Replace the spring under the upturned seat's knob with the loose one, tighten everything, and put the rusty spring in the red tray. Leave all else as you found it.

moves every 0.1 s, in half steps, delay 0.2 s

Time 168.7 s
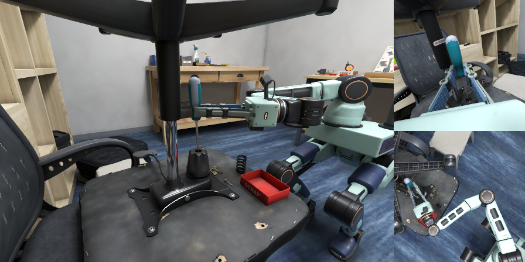C519 R504527369400500498498500600021e568533456

R497504504500462500500
R499504503500462500500
R498504501500464500500
R498504501500470500500
R498504501500478500500
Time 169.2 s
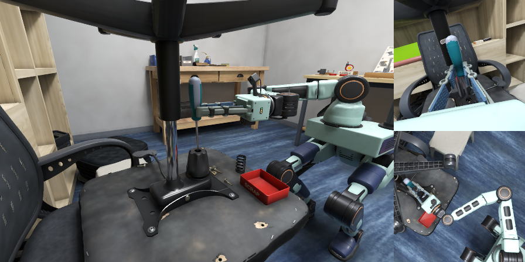C519 R504527369406500465465500594021e575532480

R500504500500488500500
hold
R499498498
R499492498
R500484500
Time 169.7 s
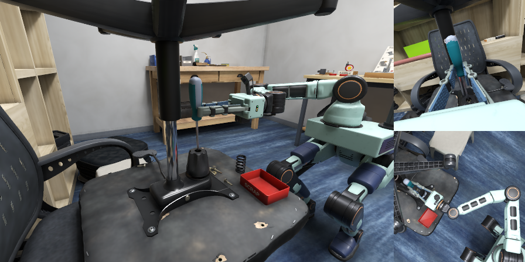C519 R504527370412500453453500588021e580531490

R500482500
R500488500
hold
hold
hold
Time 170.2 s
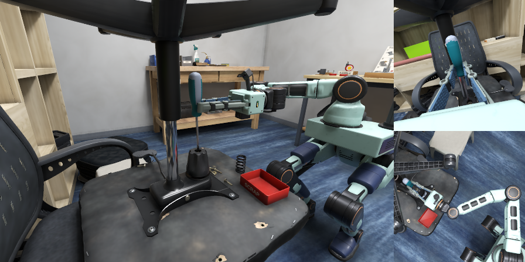C519 R503524370412500453453500588021e580528490

R500494500501508502500
R500488500500516500500
R500486504500526500500
R499486514500532500500
R498488526499534498500
R497492538501536497500
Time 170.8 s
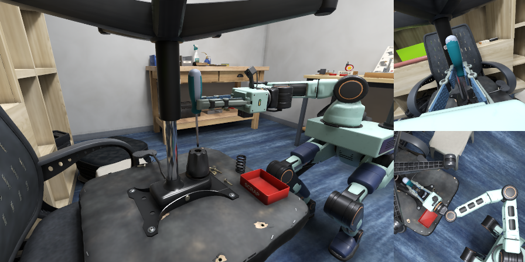C519 R503522370407500463463500593021e576527484

R497500547502536495500
R499508553503532489500
R499528557505520479500
R500548556505506470500
R500558552504496469500
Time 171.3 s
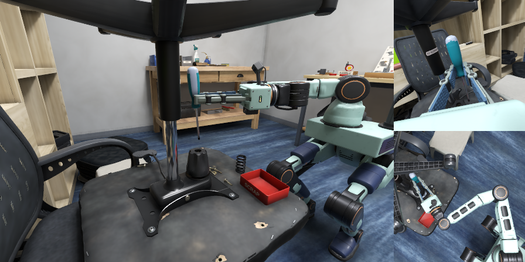C519 R503522381400506494494499600021e571525473

R500560543504488469500
R500560538504486469500
R502558538504486469500e532514553
R503556532506486468500e529510546
R499554528506486468500e524502537
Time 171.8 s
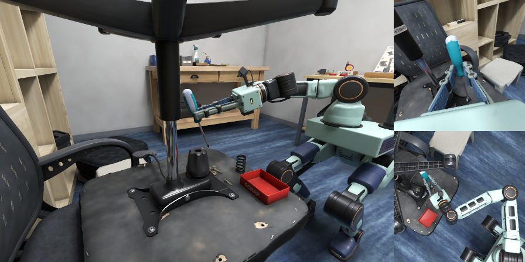C519 R503536394406534491489498599021e578528487

R497550524507488467500e516496526
R496546522508488469500e510492515
R496542518508488469500e504486507
R494544514510490468500e494488494
R494542510511490469500e488488486
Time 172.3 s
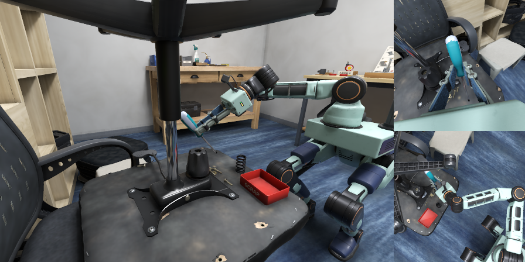C519 R503551401423561482476497597021e584529495

R493538508511490469500
R493534508511490469500
R494532506511490469500
R494536506512490471500
R491536505514490470500
